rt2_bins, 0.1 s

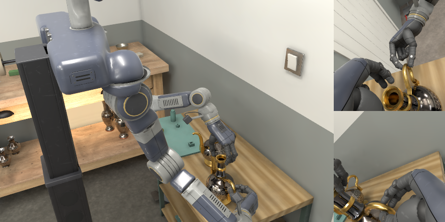R 429 -215 129, 4 97 -26, 100 -4 0, 11, tips 15 34 124, 24 59 125, 6 61 125, -10 40 64, -21 39 58. L 433 -112 206, 0 0 -100, -34 94 0, 52, tips 15 -13 124, 24 -80 125, 6 -80 125, -10 -40 63, -22 -39 56. Base. Camera -113 -956 969, 33 81 -49, 91 -40 -6

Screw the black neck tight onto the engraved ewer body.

0 128 128 128 128 128 128 230 128 128 128 128 128 128 128 128 128 128 128 128 128 128 128 128 128 128 128 128 168 118 128 128 128 128 128 128 128 128 128 128 128 129 128 128 129 128 128 128
